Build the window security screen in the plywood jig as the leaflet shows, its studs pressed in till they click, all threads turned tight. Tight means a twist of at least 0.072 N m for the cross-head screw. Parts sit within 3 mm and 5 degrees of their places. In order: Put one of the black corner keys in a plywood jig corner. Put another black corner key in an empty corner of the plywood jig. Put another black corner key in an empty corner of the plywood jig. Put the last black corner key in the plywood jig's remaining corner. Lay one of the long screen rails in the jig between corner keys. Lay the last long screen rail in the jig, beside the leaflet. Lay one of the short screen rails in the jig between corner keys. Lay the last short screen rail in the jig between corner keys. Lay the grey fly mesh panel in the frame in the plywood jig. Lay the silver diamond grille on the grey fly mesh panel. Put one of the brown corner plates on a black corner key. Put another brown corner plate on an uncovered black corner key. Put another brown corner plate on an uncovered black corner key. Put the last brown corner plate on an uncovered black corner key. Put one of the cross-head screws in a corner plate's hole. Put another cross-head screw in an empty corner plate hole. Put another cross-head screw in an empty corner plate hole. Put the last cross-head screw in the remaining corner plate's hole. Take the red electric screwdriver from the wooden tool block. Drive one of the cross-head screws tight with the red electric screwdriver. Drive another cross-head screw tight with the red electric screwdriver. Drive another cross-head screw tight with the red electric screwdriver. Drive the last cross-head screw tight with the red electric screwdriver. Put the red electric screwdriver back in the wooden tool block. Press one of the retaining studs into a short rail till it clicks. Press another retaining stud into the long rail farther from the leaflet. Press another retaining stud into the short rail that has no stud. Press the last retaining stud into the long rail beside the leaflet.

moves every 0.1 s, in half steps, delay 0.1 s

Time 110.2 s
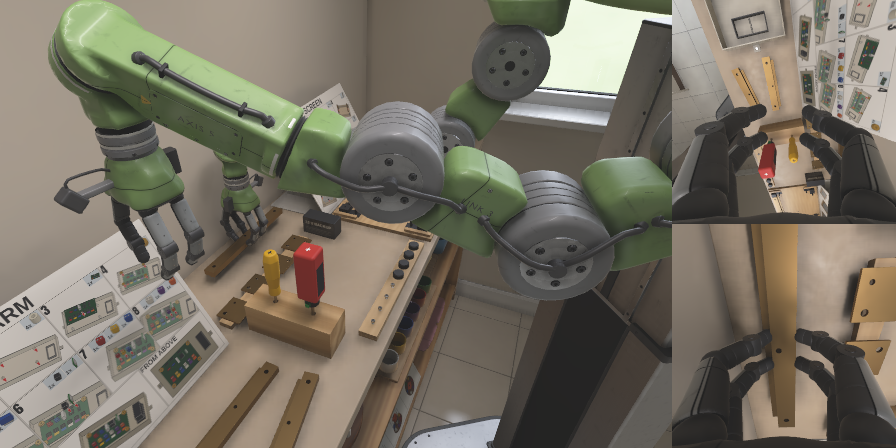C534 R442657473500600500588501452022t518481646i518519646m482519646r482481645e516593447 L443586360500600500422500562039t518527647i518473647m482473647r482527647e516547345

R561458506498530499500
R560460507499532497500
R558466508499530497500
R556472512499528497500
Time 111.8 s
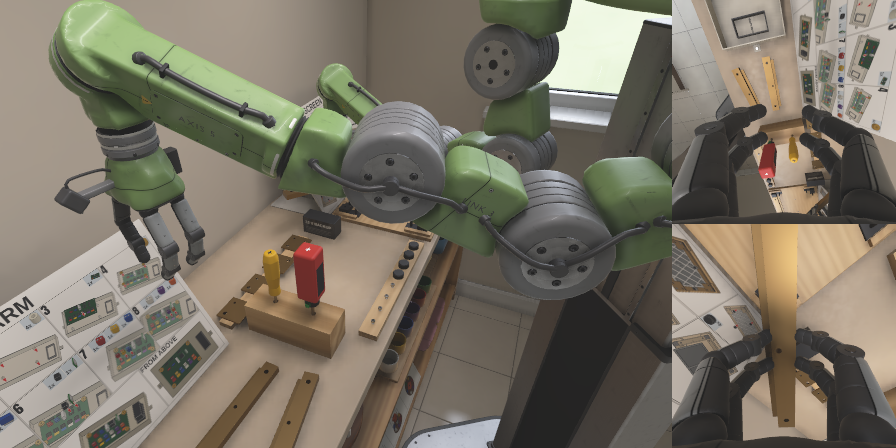C534 R505634508500600500539500408022t518481646i518519646m482519646r482481645e553594450 L443586360500600500422500562039t518527647i518473647m482473647r482527647e515547345

R579484553500524500500
R576484552500528500500
R565490545501530498500
R551492538501532498500
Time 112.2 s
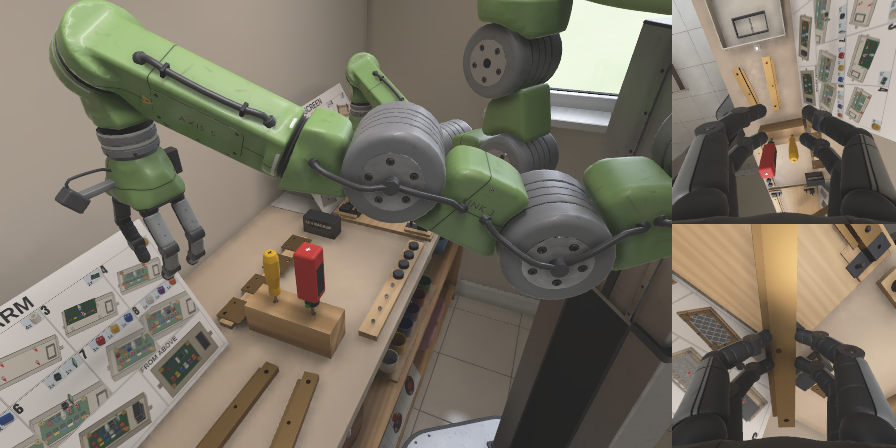C534 R519632517500600499521500402022t518481646i518519646m482519646r482481645e557591454 L443586360500600500422500562039t518527647i518473647m482473647r482527647e515547345

R541496531501534498500
R536498527501534498500
R531498525502532501500
R527498523502532501500
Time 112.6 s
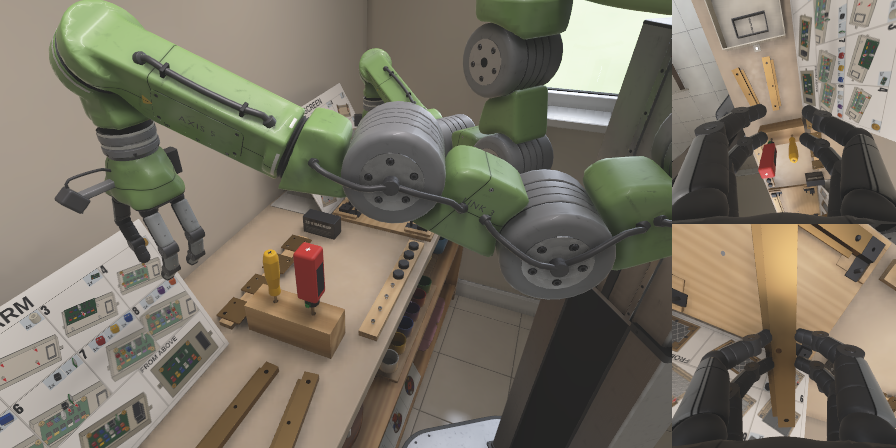C534 R526632524500600500496500400022t518481646i518519646m482519646r482481645e558590457 L443586360500600500422500562039t518527647i518473647m482473647r482527647e515547345

R526500520500532500500
R522502519501532498500
R519502517503534499500
R517502516502534501500
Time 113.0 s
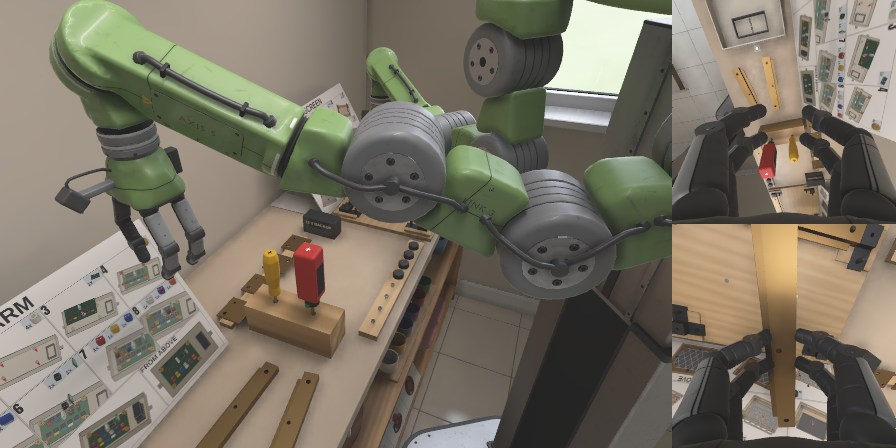C534 R531633529501600500472500404022t518481646i518519646m482519646r482481645e559589460 L443586360500600500422500562039t518527647i518473647m482473647r482527647e515547345

R514502517500532500500
R515504516500532500500
R513504515502532501500
R511504514502532501500
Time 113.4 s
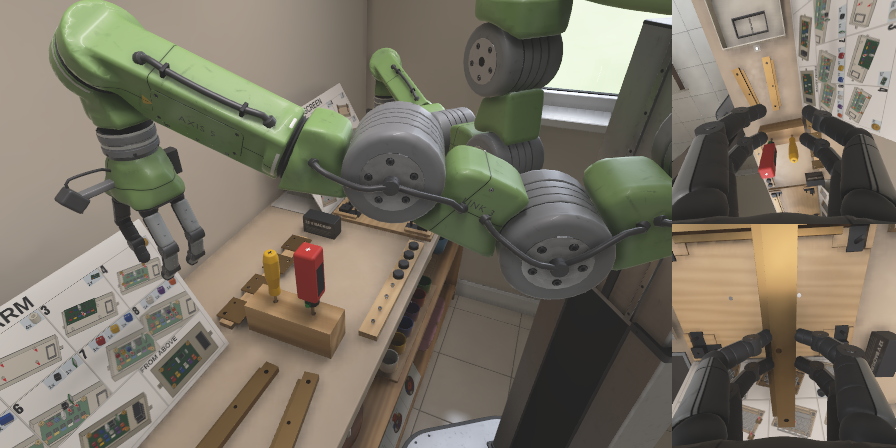C534 R533634533500600500449500414022t518481646i518519646m482519646r482481645e559588462 L443586360500600500422500562039t518527647i518473647m482473647r482527647e515547345

R509504513500532500500
R508504512500532500500
R506506511500532500500
R503508512500532500500
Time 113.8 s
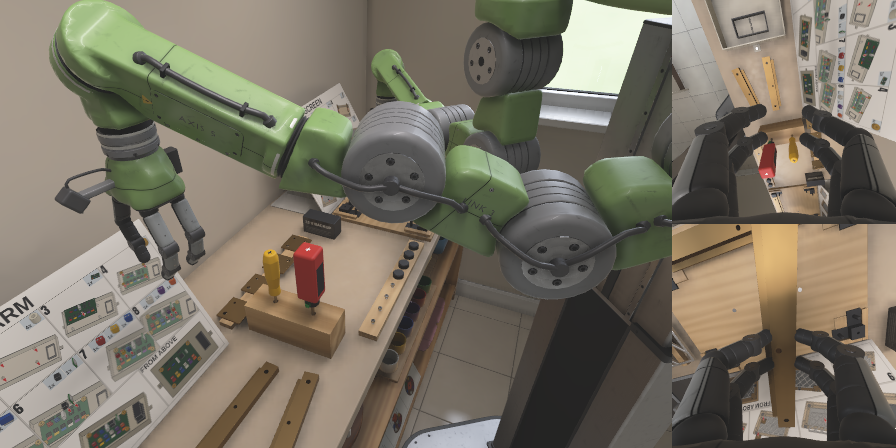C534 R534636536500600499430500429022t518481646i518519646m482519646r482481645e559587465 L443586360500600500422500562039t518527647i518473647m482473647r482527647e515547345

R501508512502532501500
R500510511502532501500
R497508512502532501500
R497510512500532500500
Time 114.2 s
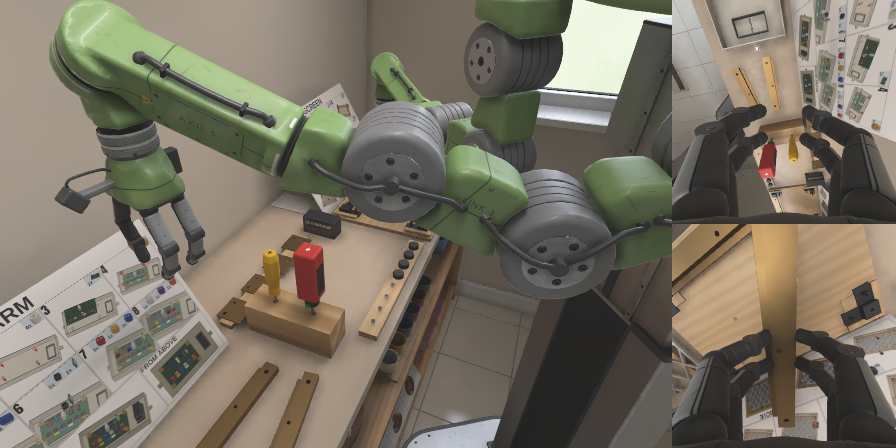C534 R534638539500600500415500448022t518481646i518519646m482519646r482481645e559586467 L443586360500600500422500562039t518527647i518473647m482473647r482527647e515547345

R495512511500534500500
R495512511500532500500
R498506505502518501500
R500500500502506501500
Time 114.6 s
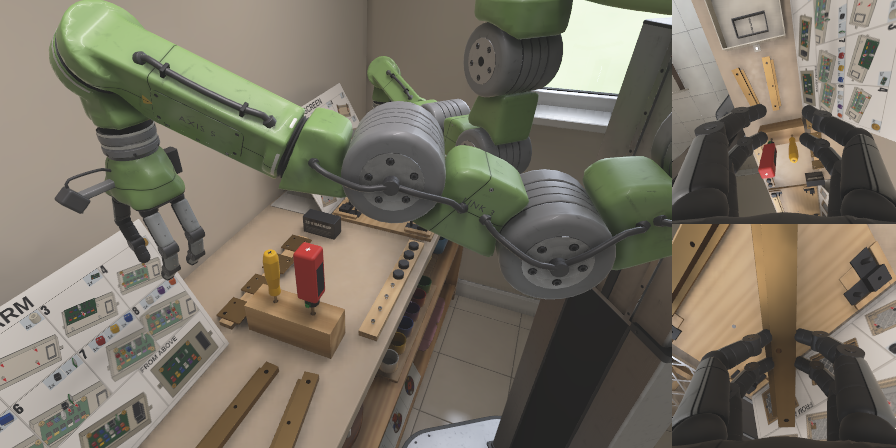C534 R532641542500600499406500467022t518481646i518519646m482519646r482481645e558586469 L443586360500600500422500562039t518527647i518473647m482473647r482527647e515547345

hold
hold
R497504501500514500500
R492510507500528500500
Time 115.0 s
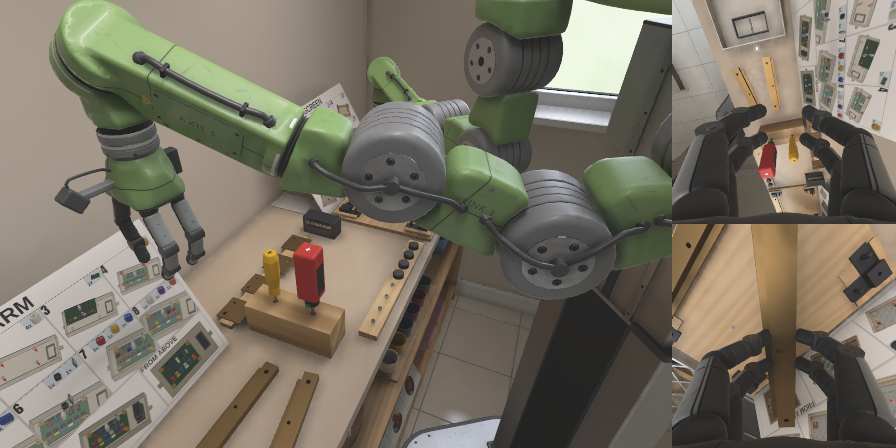C534 R532642542500600500404500471022t518481646i518519646m482519646r482481645e558586469 L443586360500600500422500562039t518527647i518473647m482473647r482527647e515547345

R489514510500534500500
R489516510500534500500
R490514508502534501500
R489512506502534501500
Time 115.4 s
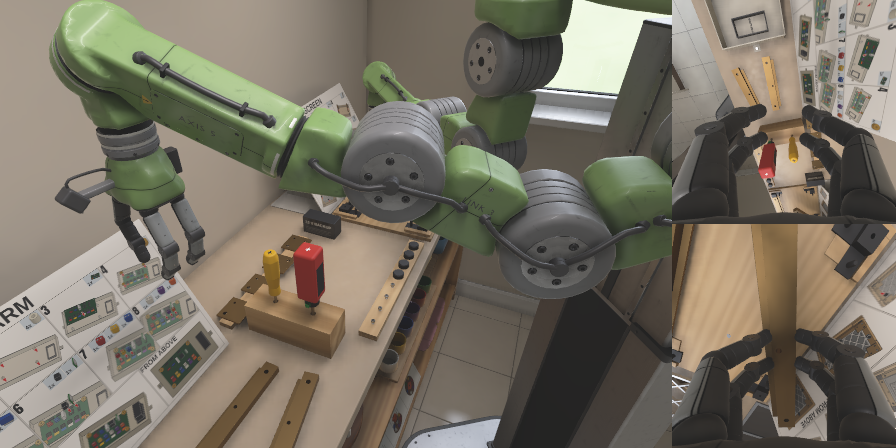C534 R529646544500600500400500497022t518481646i518519646m482519646r482481645e556585472 L443586360500600500422500562039t518527647i518473647m482473647r482527647e515547345

R487512505502534501500
R487514505500534500500
R486512507500534500500
R487512505500534500500
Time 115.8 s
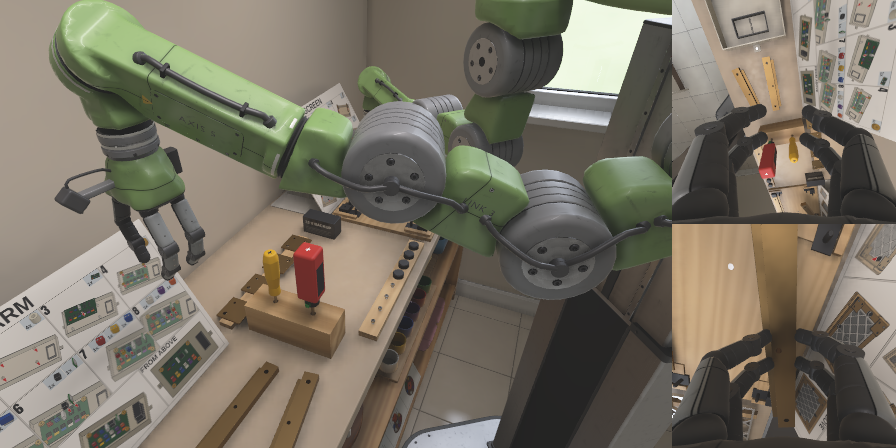C534 R526649546501600499403501522022t518481646i518519646m482519646r482481645e554585474 L443586360500600500422500562039t518527647i518473647m482473647r482527647e515547345

R487512505502532501500
R489512504502530501500
R493512501502520501500
R496512498502510501500
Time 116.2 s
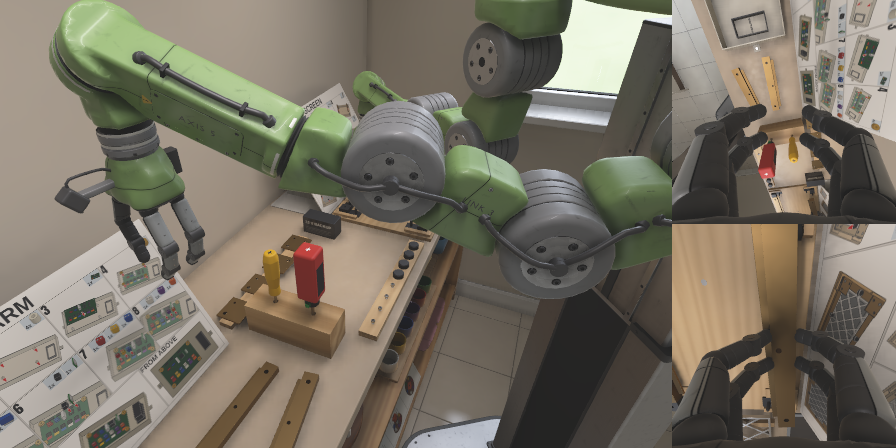C534 R523653547500600500410500543022t518481646i518519646m482519646r482481645e552584476 L443586360500600500422500562039t518527647i518473647m482473647r482527647e515547345

R501506498500504500500
hold
hold
hold
hold
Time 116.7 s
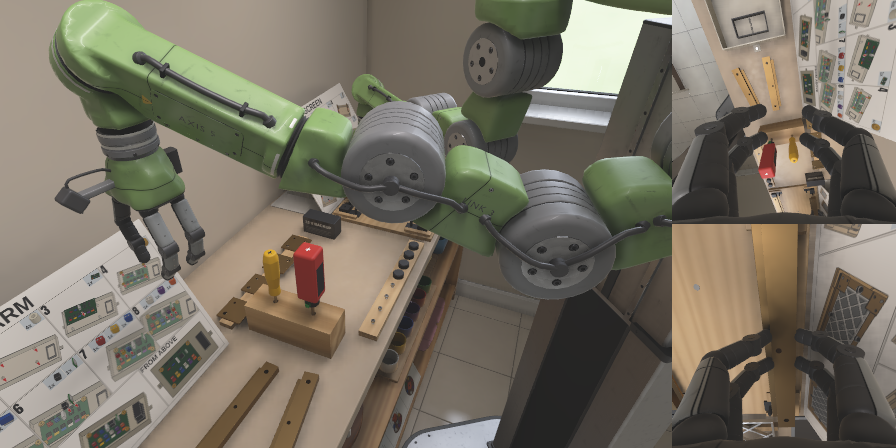C534 R523654547501600500410501544022t518481646i518519646m482519646r482481645e552585476 L443586360500600500422500562039t518527647i518473647m482473647r482527647e515547345

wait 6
R501500498
R503504499
R503508497
R503508497501502503500
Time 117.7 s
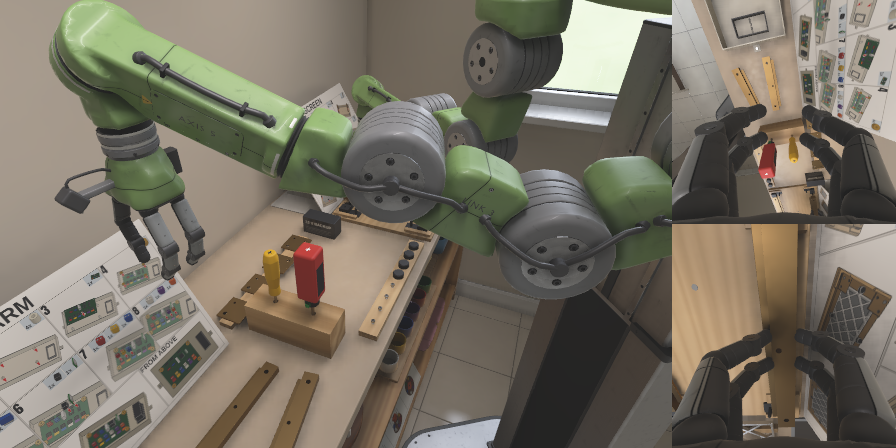C534 R523655547501600500410501544022t518481646i518519646m482519646r482481645e552585476 L443586360500600500422500562039t518527647i518473647m482473647r482527647e515547345

R503508499
R503506499
R503506499
R503508497
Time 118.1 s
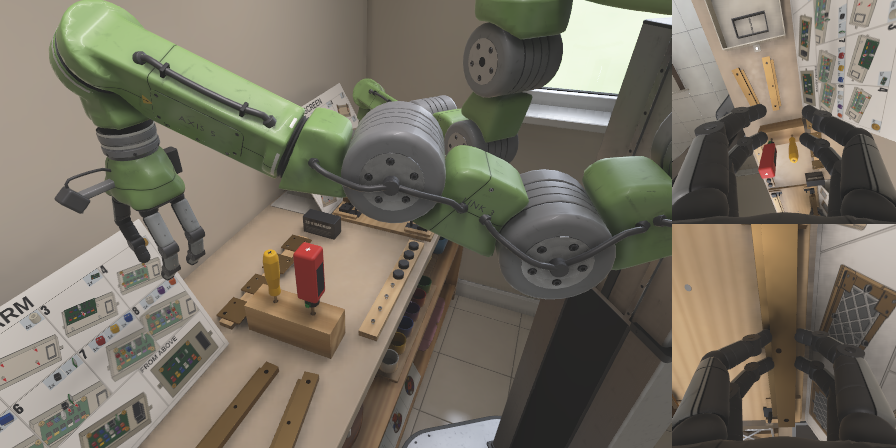C534 R523657547500600500410500545022t518481646i518519646m482519646r482481645e552586476 L443586360500600500422500562039t518527647i518473647m482473647r482527647e515547345

R503510499
R503510497
R503508497
R503508497
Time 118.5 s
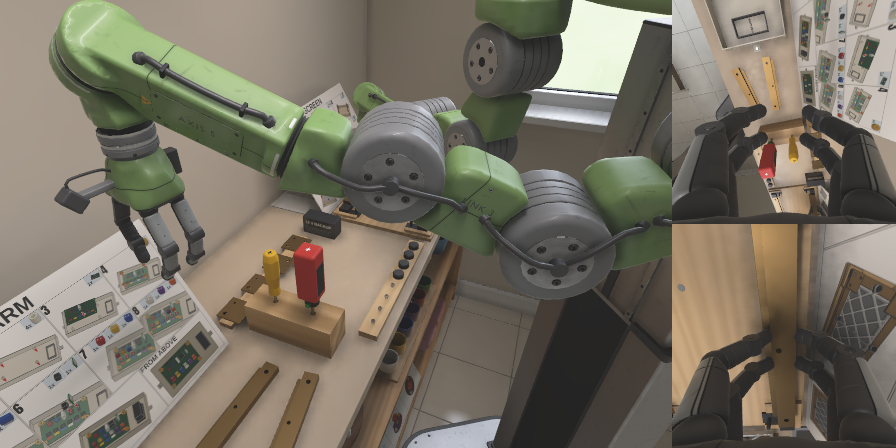C534 R523660547499600500411499545022t518481646i518519646m482519646r482481645e552587476 L443586360500600500422500562039t518527647i518473647m482473647r482527647e515547345

R503510497
R503508499
hold
hold
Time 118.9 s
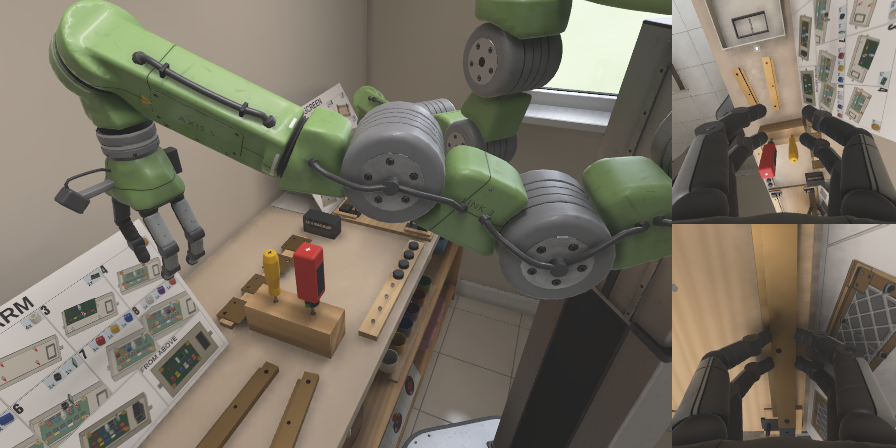C534 R523662548499600500410500545022t518481646i518519646m482519646r482481645e552588476 L443586360500600500422500562039t518527647i518473647m482473647r482527647e515547345

Rt500513495i500480492m500480492r500520492
Rt500506498i500491497m500491497r500509497
Rt500499500i500500501m500500501r500500501
Rt500499500i500501500m500501500r500499500
Rt500498500i500501500m500501500r500499500
Ri500502499m500502499r500498499
Rt500497500i500503500m500503500r500497500
Rt500498500i500503500m500503500r500497500
Ri500502500m500502500r500497500
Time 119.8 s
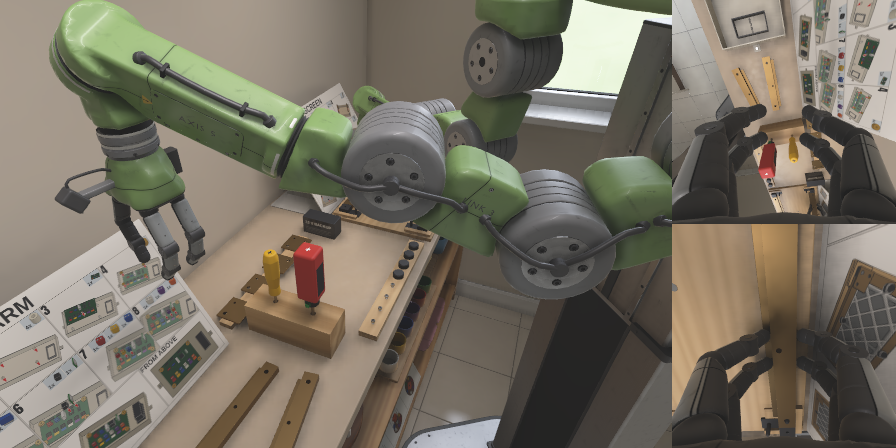C534 R523662548500600500411500545031t518476646i518524646m482524646r482477645e552588476 L443586360500600500422500562039t518527647i518473647m482473647r482527647e515547345

Rr500497500
hold
Rr500499500
Rr500501500
Rt500499500i500501500m500501500r500500501
Rr500499501
Rt500499500i500501500e496488505
R503488497t500499500i500501500 L507498484500496500500
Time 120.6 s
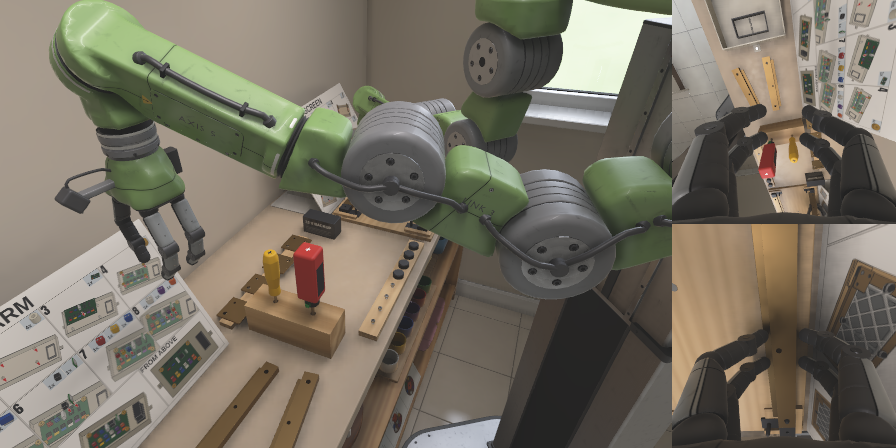C534 R523662548500600500410500545034t518475646i518525646m482525646r482475646e552587477 L443586360500600500422500562039t518527647i518473647m482473647r482527647e515547345

R503476499500500500500t500498500i500502500m500502500r500498500 L511498466500490500500
R502462495 L517502442500484500500
R501446492500498500500 L518498425500480500500
R498436475500490500500 L522500413500476500500
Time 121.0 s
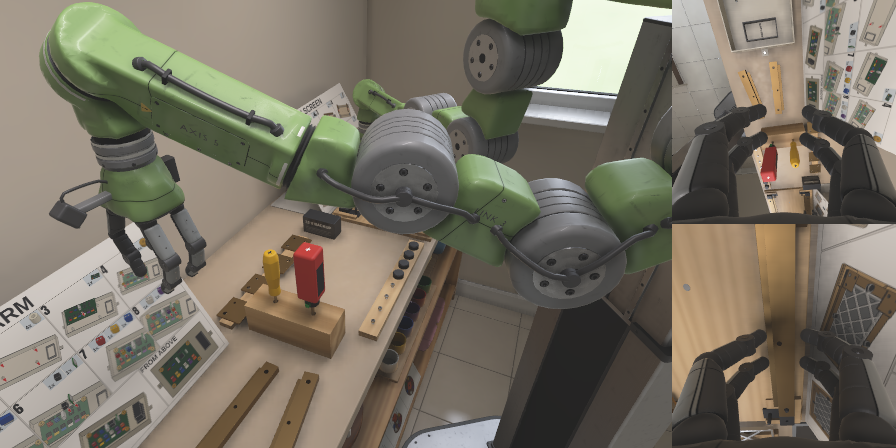C534 R523654547500600500410500544037t518473646i518527646m482527646r482473646e553584475 L445586349500600500415500553039t518527647i518473647m482473647r482527647e518549339

R490428454500478500500 L522500407500474500500
R487432435498470499500 L523500405501474498500
R485442425498464499500 L523498405501474498500
R482454424498462499500 L522500407498474499500
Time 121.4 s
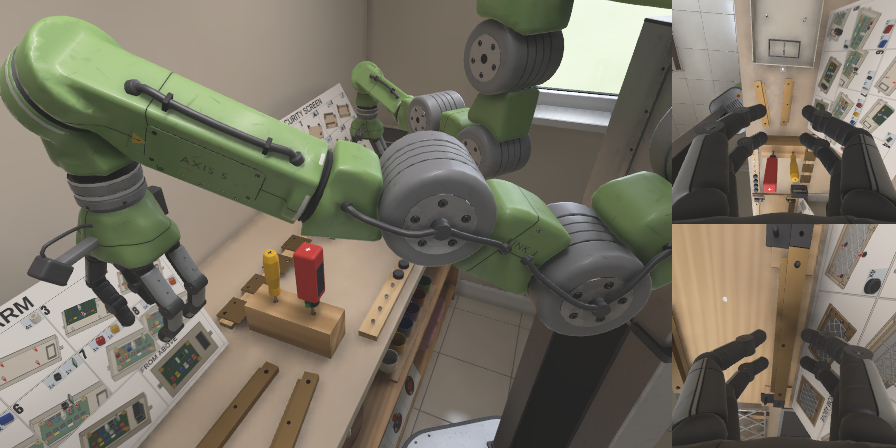C534 R520640535500600501403499525037t518473646i518527646m482527646r482473646e554581465 L450586329500600501407499536039t518527647i518473647m482473647r482527647e523550330

R481460426498462499500 L522500407498472499500
R477466430498462499500 L521500415498474499500
R471470437498462499500 L518498427500480500500
R466472445496462500500 L514500445500486500500
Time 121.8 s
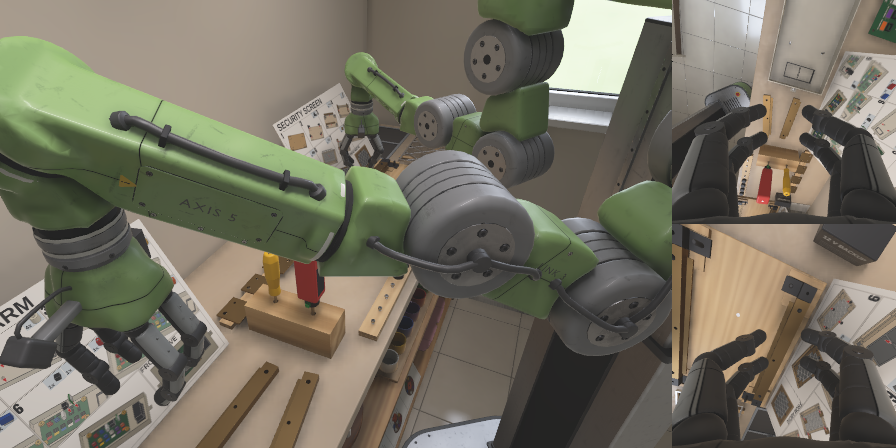C534 R515632520500600501400500497037t518473646i518527646m482527646r482473646e555580454 L454586311500600500402499518039t518527647i518473647m482473647r482527647e526551321

R459474451496460500500 L511500461500490500500
R451476458498462499500 L507500479498494499500
R446476460498462499500
R439478460498462499500
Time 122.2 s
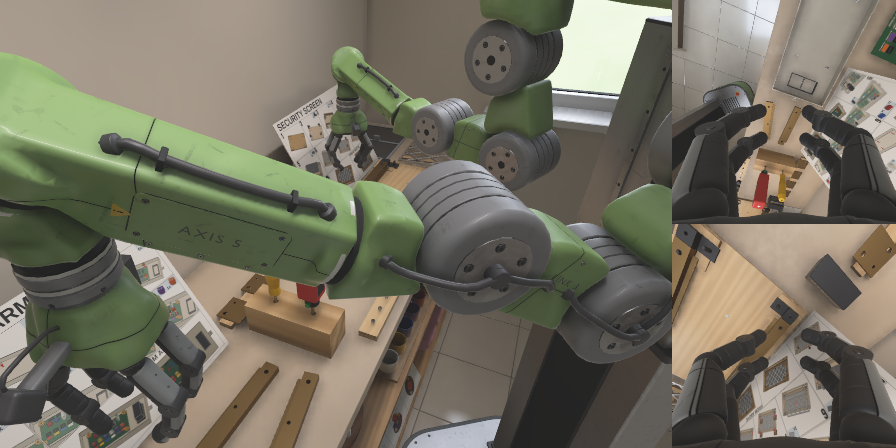C534 R504627510500600500405500469037t518473646i518527646m482527646r482473646e552580452 L455586306500600500401500513039t518527647i518473647m482473647r482527647e526551319

R436480456499462502500
R435478449499462502500
R436478443500462500500
R436480434500464500500
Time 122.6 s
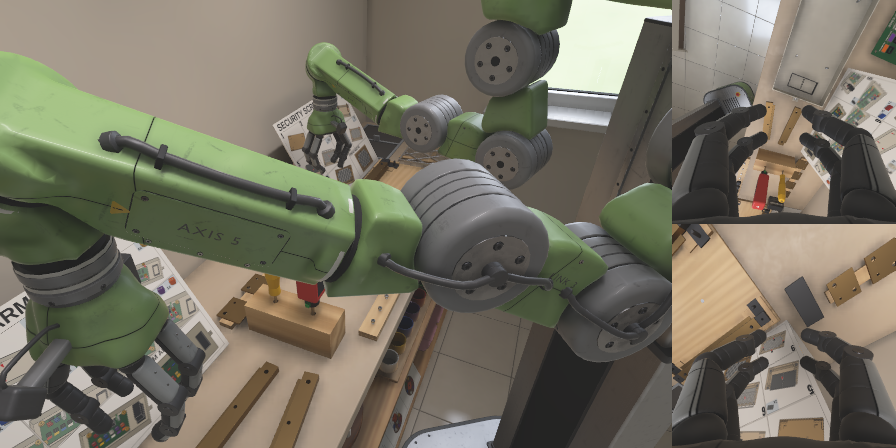C534 R489623500500600500418501443037t518473646i518527646m482527646r482473646e546578450 L455586306500600500401500513039t518527647i518473647m482473647r482527647e526551319

R437482426499464502500
R440480418499462502500
R447482413497462501500
R451484408497464501500
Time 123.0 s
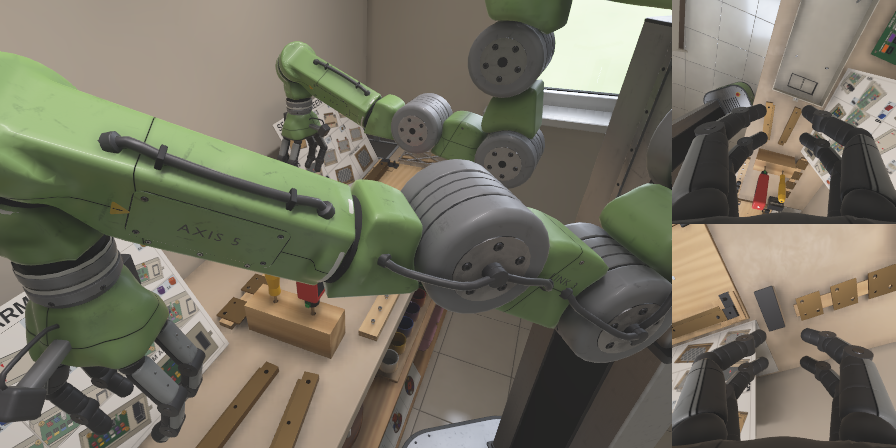C534 R476619482500600500437500422037t518473646i518527646m482527646r482473646e541576445 L455586306500600500401500513039t518527647i518473647m482473647r482527647e526551319

R455484405500466500500
R459484401500466500500
R465486399497464501500
R470488397497466501500
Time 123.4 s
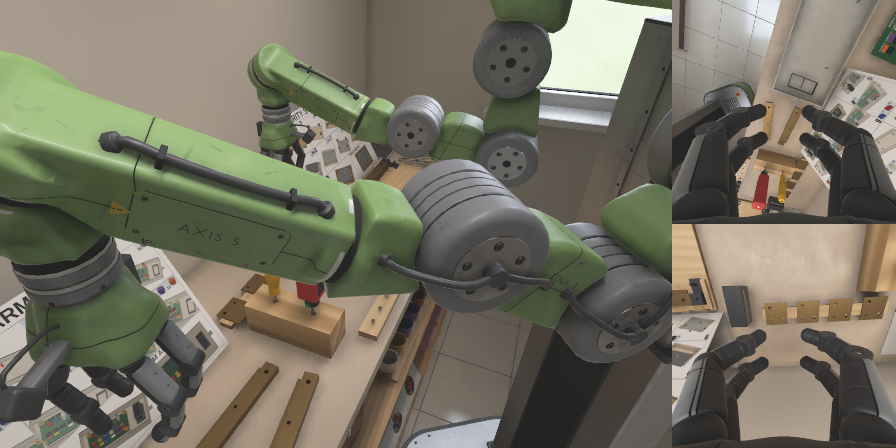C534 R466616458500600500463500407037t518473646i518527646m482527646r482473646e537575439 L455586306500600500401500513039t518527647i518473647m482473647r482527647e526551319

R473486398499466502500
R474486396499466502500
R477488395498466499500
R482488393498466499500
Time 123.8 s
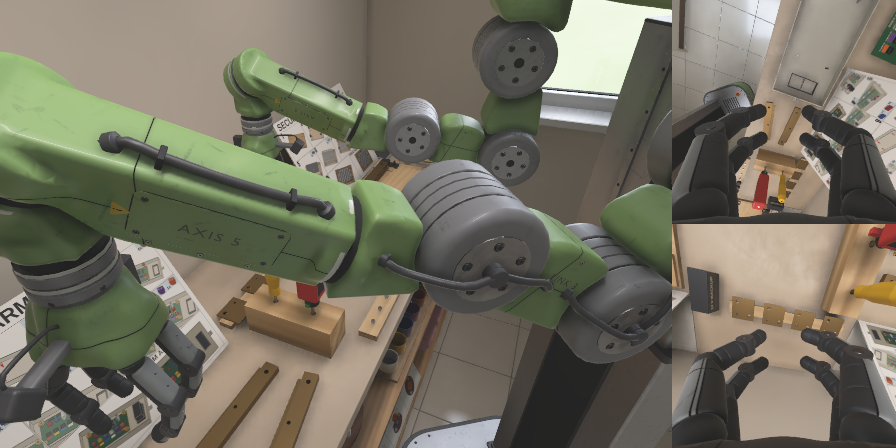C534 R461614439501600500484501401037t518473646i518527646m482527646r482473646e534574431 L455586306500600500401500513039t518527647i518473647m482473647r482527647e526551319

R487488393497466501500
R490488395499466502500
R495488395500466500500
R497488394498464499500
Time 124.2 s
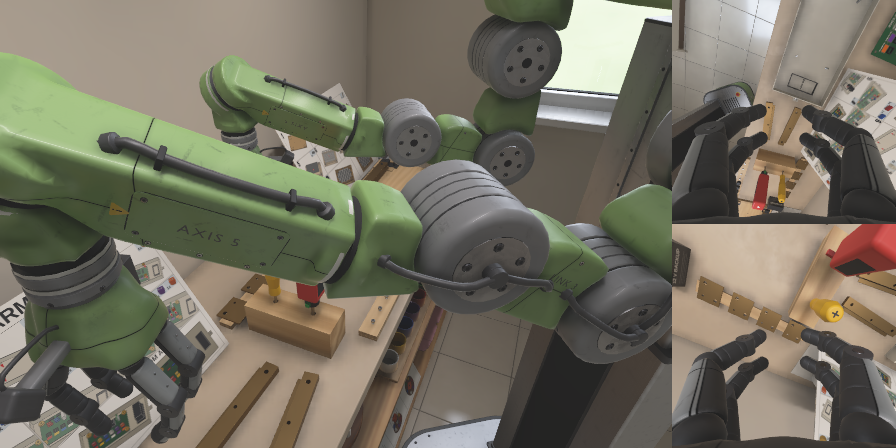C534 R458611415500600501510501401037t518473646i518527646m482527646r482473646e531571423 L455586306500600500401500513039t518527647i518473647m482473647r482527647e526551319

R501490395497464501500
R505490397497464501500
R508490399498464499500
R513488403500462500500
